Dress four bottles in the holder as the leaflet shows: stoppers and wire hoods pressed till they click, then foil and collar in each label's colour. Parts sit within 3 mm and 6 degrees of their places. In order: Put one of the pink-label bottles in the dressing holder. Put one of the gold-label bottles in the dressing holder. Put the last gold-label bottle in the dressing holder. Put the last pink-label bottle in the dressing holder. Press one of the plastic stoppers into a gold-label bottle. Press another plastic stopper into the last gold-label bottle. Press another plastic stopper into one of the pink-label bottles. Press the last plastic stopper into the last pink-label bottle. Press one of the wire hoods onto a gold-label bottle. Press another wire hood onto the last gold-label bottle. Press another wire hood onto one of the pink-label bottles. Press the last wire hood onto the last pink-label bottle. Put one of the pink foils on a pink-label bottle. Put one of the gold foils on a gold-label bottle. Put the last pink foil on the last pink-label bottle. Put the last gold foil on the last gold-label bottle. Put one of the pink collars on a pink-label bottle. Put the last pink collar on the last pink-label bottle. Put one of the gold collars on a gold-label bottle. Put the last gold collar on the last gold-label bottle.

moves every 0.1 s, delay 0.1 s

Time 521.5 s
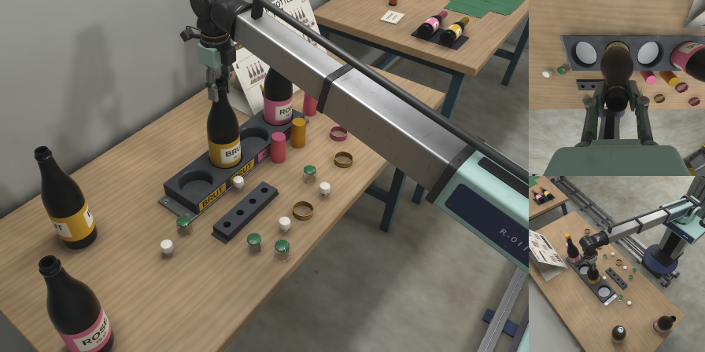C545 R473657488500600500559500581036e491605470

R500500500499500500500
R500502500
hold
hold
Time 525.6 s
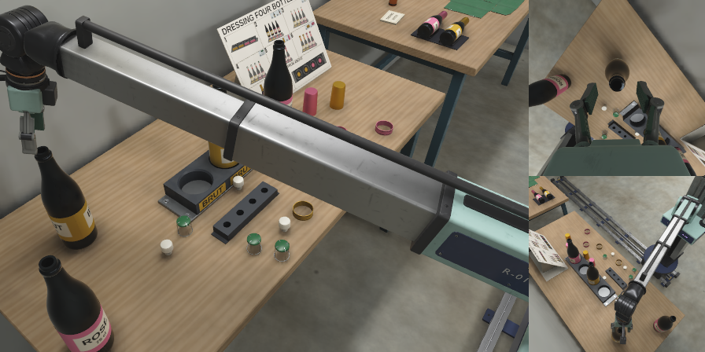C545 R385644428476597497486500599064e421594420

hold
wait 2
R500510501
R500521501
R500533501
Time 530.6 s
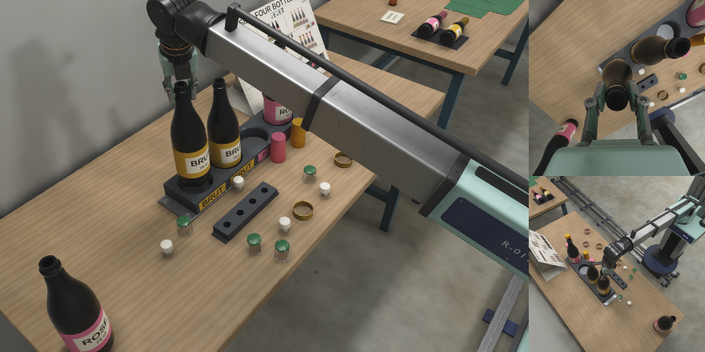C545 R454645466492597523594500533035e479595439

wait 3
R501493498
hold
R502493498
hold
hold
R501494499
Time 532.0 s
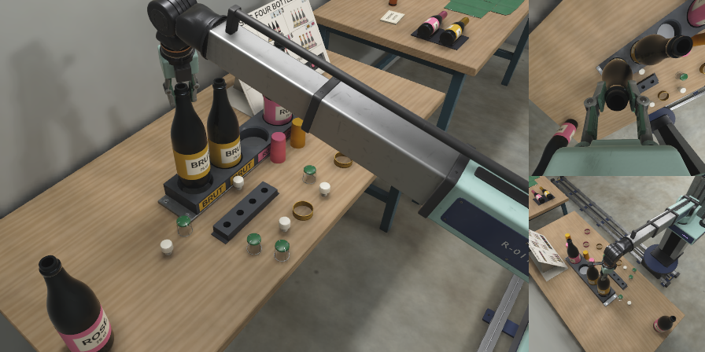C545 R454648465492597523594500533035e479599438

R501521499
R501516499
R501506499
hold
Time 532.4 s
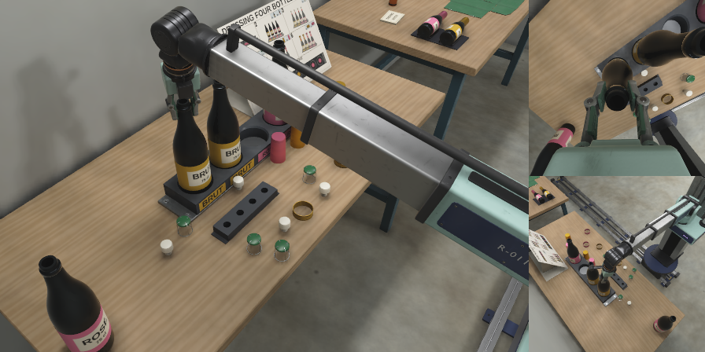C545 R454657465492597523594500533035e479606438

hold
hold
R501499499500500500517
hold
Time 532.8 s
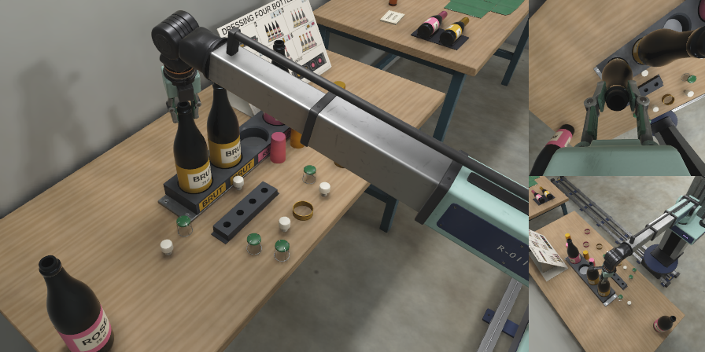C545 R454657465492597523594500533035e479606438

hold
hold
hold
hold
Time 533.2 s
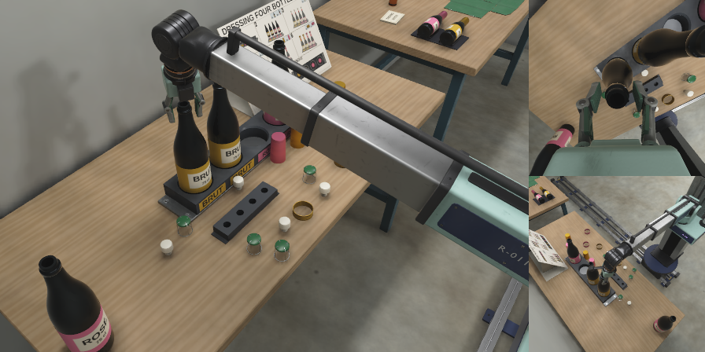C545 R454657465492597523594500533052e479606438

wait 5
R500501501
R499501501
hold
hold
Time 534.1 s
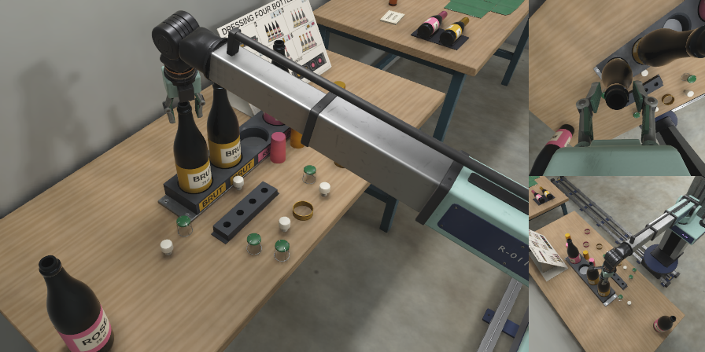C545 R454657465492597523594500533052e479607438

hold
R500489500
R500477500500500500512
R499462498500499500500
R498454494499497500500
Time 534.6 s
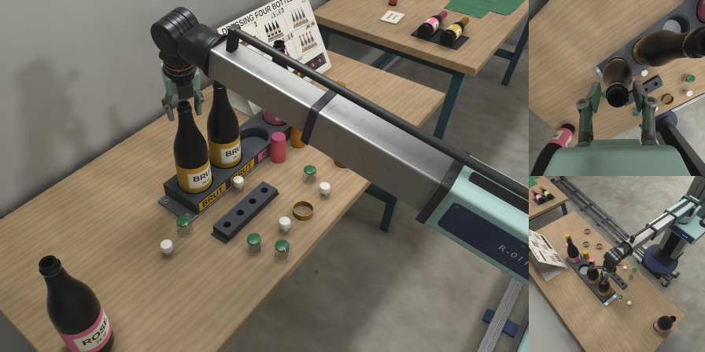C545 R454653465492597523594500533052e479601438

R493458483498495500500
R489469471498494499500
R482484456497492499500
R478495447497490499500
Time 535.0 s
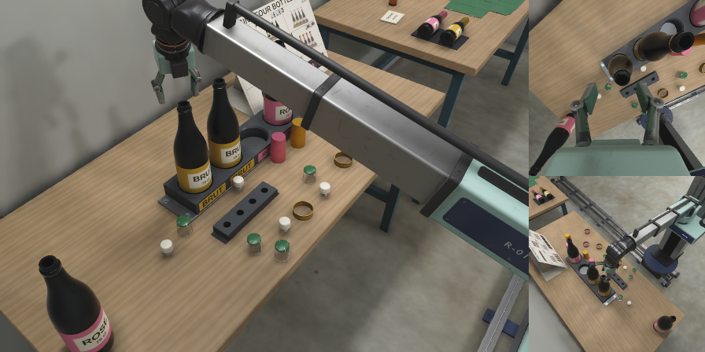C545 R452639458491598520592500539064e476590432

R476500441497489498500
R476503439497489498500
R476503439496488498500
R476504439496488498500
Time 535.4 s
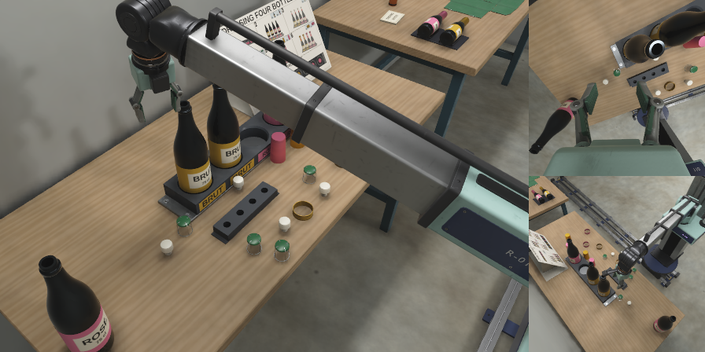C545 R443639438491598516586500551064e469590416

R476504439496488498500
R475504439496488497500
R475504439496488497500
R475503439496487497500
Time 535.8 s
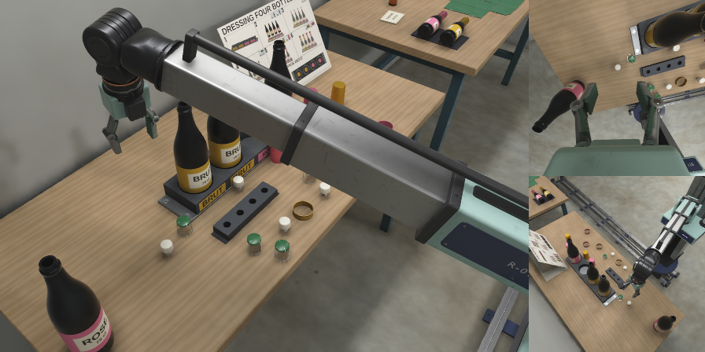C545 R435641417492599510578500563064e460591400

R476503439497487497500
R476503439497488497500
R476504439497488497500
R476504439497488497500
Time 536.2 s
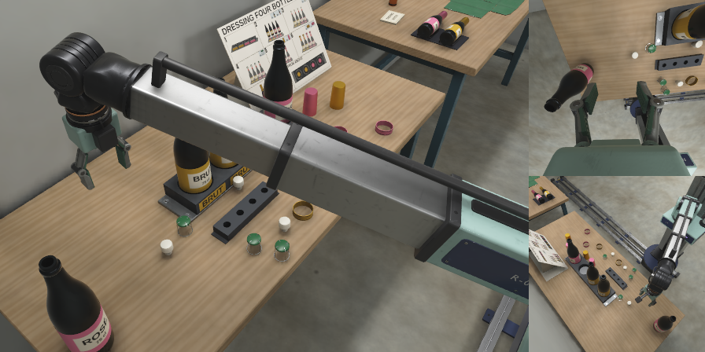C545 R426642395495600505568500574064e451591383

R476504439497489497500
R476504440497489497500
R477504443497490497500
R479503448498492498500
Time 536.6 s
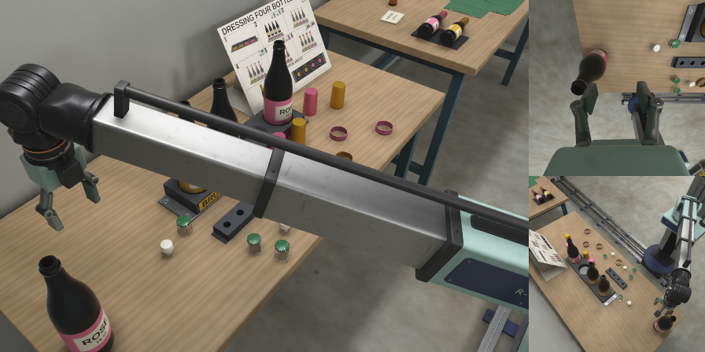C545 R417643374498600502557500582064e441592366

R484502459499494499500
R489501471499496499500
R494501484
hold
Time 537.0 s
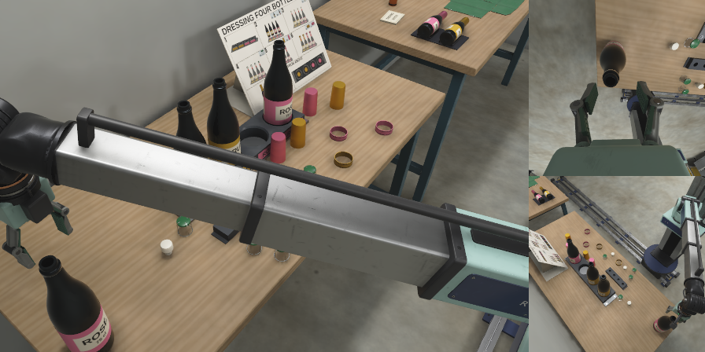C545 R412644360500600500551500586064e436593356

hold
hold
hold
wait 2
R500510500
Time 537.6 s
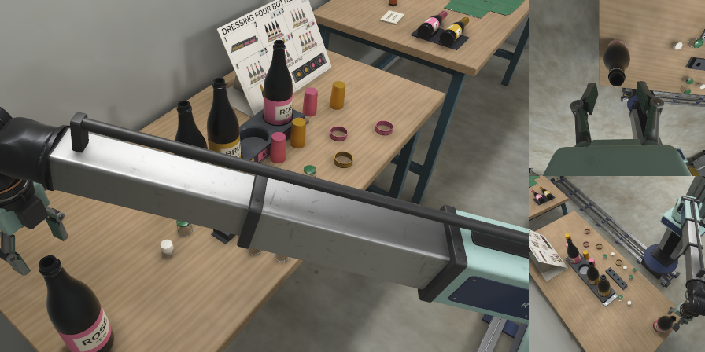C545 R412644359500600500550500586064e436593356

R500521500
R500532500500499500500
R499536500
R500533500
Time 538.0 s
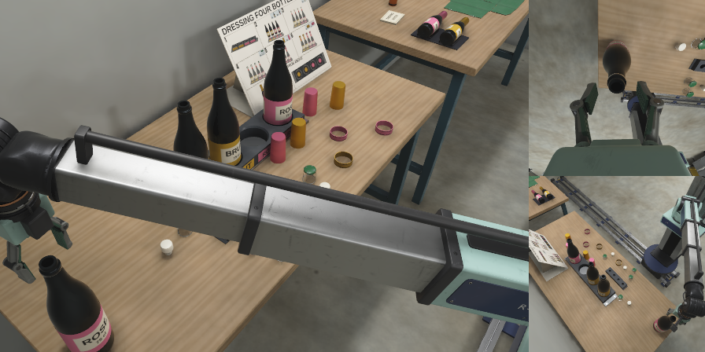C545 R412653359500600500550500587064e436601356

R500525500
R500515500
hold
hold
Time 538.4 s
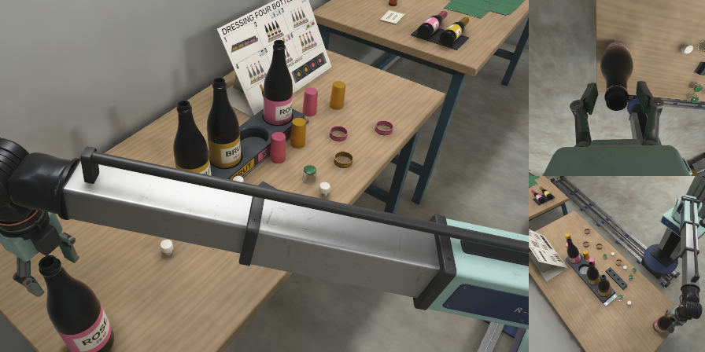C545 R411660359500600500550500587064e436607356

R500500500500500500460
hold
hold
hold
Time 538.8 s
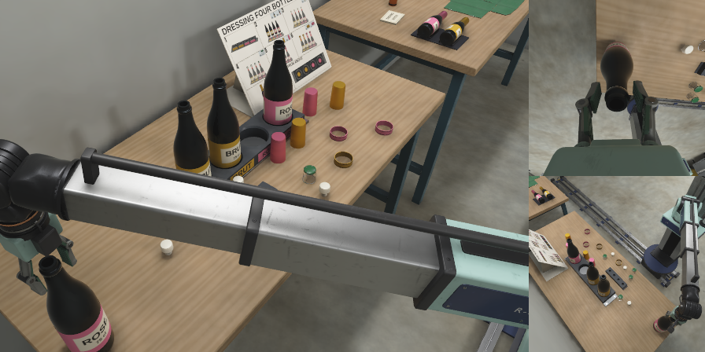C545 R411660359500600500550500587035e436607356

hold
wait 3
R501489502
R504479505500501500500
R514471514
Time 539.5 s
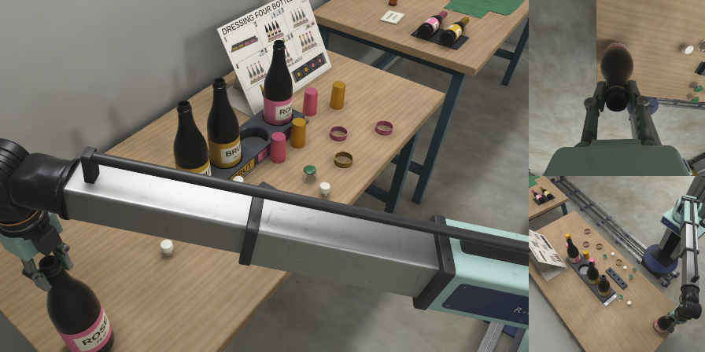C545 R411659360500600500550500587035e436606357

R526469524
R537471535500501500500
R543477543
R548480547501502500500
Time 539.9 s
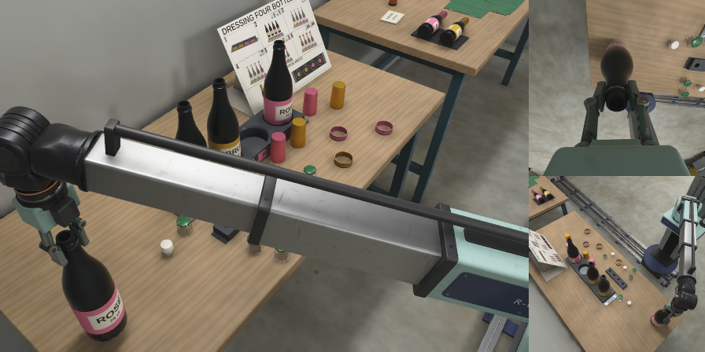C545 R422651371500600499551501586035e446599366

R550484548
R549486548501502500500
R548485548500502500500
R548485548
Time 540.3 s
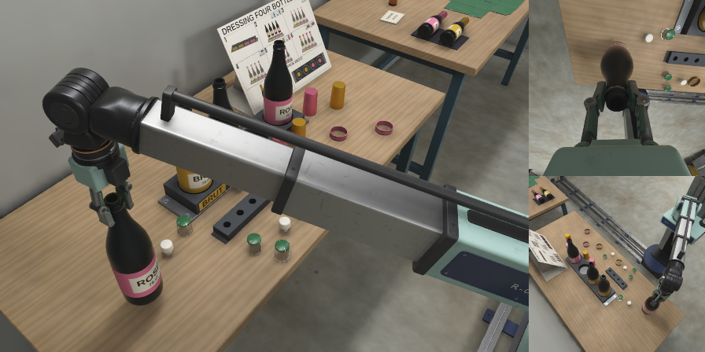C545 R439647388500600500553500585035e463596381

R549486547500502500500
R549486547
R549485547500502500500
R548485548500502500500
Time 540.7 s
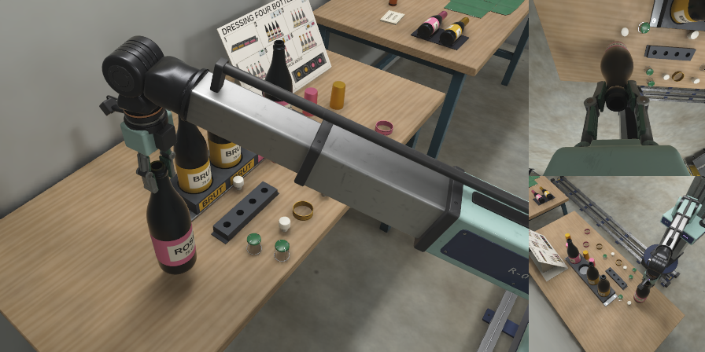C545 R456644404500600499554501584035e479593395

R548485548
R548486548501502500500
R549485548
R549485547501502500500
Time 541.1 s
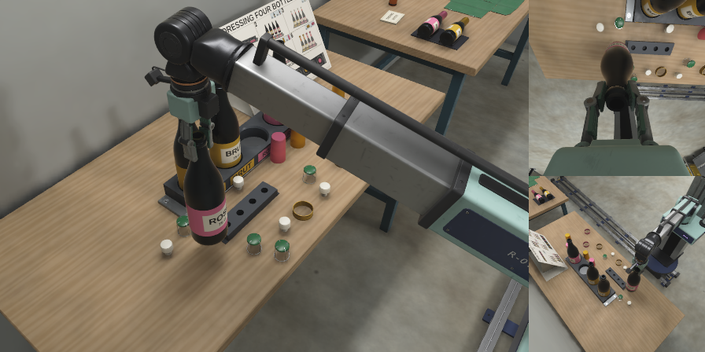C545 R473640421500600500556500583035e494591409

R549485547500502500500
R549486547500502500500
R548486548500502500500
R546485550501502500500
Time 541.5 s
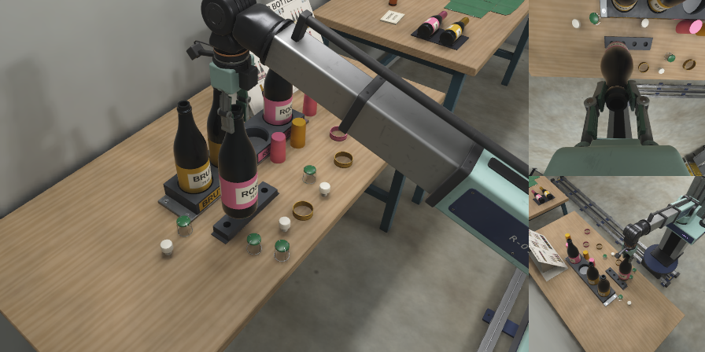C545 R490637438500600499558501581035e509588424

R544485551501502500500
R538486555
R531487559500502500500
R520488563500502500500
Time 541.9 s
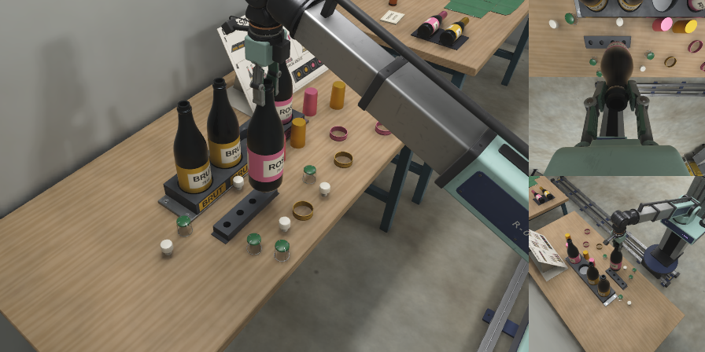C545 R503634457500600499560501580035e520585441

R509489565500502500500
R498490566501502500500
R488491566
R481492565501502500500
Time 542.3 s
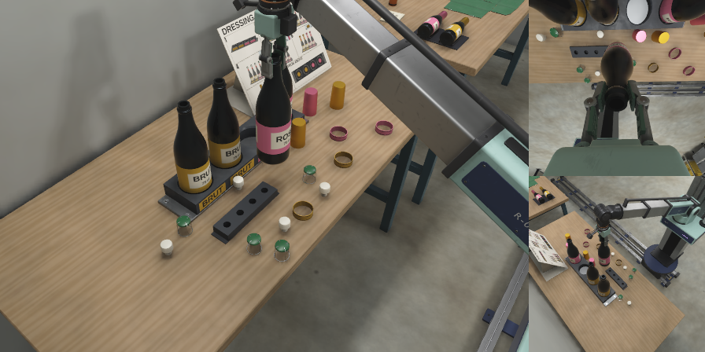C545 R504632480500600500562500579035e520583462

R476493563
R474496561500502500500
R475501558
R480512547
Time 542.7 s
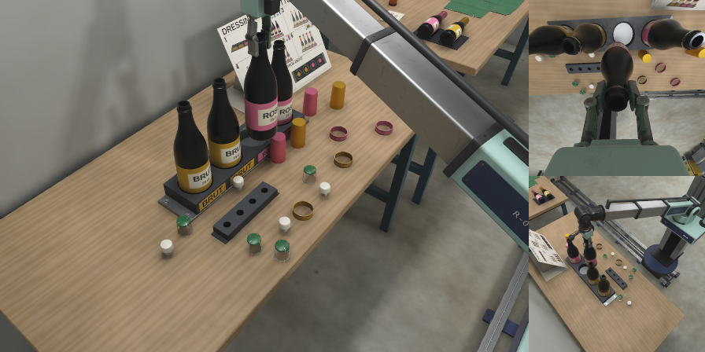C545 R495633502500600499563500577035e510583484

R486522534
R492526519500501500500
R497521508
R500510501
